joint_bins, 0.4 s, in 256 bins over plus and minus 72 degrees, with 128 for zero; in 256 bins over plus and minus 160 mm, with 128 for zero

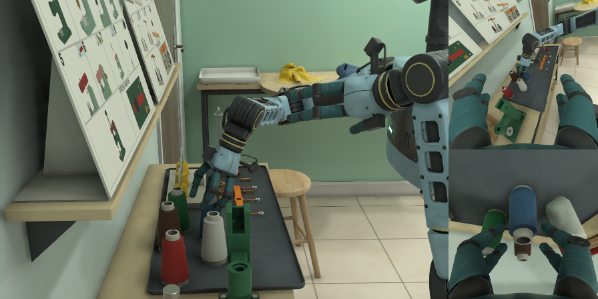R joints 67 26 -69 100 51 -83 -43, 548 -31 109, 44 16 -88, -34 94 1, 56, tips 18 -36 131, 19 36 131, -19 36 131, -19 -36 131. L joints 24 45 39 138 -67 100 -109, 333 230 383, 48 -77 -42, -87 -39 -29, 112, tips 19 66 131, 19 -66 131, -19 -66 131, -19 66 131. Torso joints 630. Base. Camera 519 1091 621, -1 -94 -33, -100 2 -2

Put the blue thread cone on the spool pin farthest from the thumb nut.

128 128 128 128 128 128 128 129 128 128 128 128 128 128 128 128 128 128 128 128 128 128 128 128 128 128 128 255 128 128 128 128 128 128 128 128 128 128 128 128 128 128 128 128
